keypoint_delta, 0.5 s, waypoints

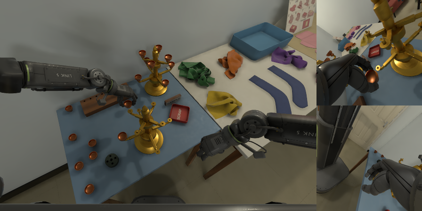R 181 549 166, 0 100 0, -97 0 -26, 20, tips 13 23 105, 20 56 105, 5 56 106, -8 34 55, -18 33 50. L -138 554 405, 0 100 0, -95 0 -32, 32, tips 13 -14 104, 20 -58 105, 6 -59 105, -9 -35 48, -18 -35 43. Base. Head 0 54. Camera 731, 0 81 58, 100 0 0

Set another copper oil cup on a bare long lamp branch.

R501500500503500501495500499t500500500i500500500m500500500r500500500l500500500 L543513499514499506486499493t500489498i500504499m499508497r500500500l501501501 B500500500 E501500
